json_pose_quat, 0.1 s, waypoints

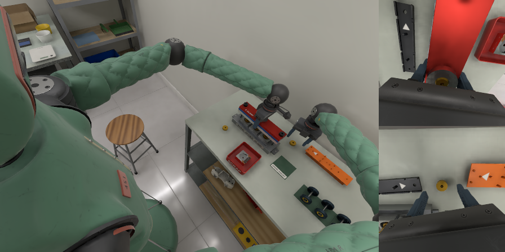R 957 -195 52, 0 0 -100, 21 -98 0, 72. L 840 -23 91, 0 1 -100, -100 0 0, 58. Base. Camera 205 -231 788, 37 46 -81, 81 -58 3
{"right": {"position": [0.957, -0.195, 0.052], "rotation": [0.001, -0.994, -0.108, 0.000], "gripper": 0.072}, "left": {"position": [0.840, -0.023, 0.091], "rotation": [0.003, -0.707, 0.707, 0.001], "gripper": 0.058}, "base": [0.000, 0.000, 0.000]}

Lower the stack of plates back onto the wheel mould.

{"right": {"position": [0.958, -0.195, 0.052], "rotation": [-0.001, -0.994, -0.106, -0.001]}, "left": {"position": [0.839, -0.023, 0.087], "rotation": [0.002, -0.708, 0.707, -0.001], "gripper": 0.044}}
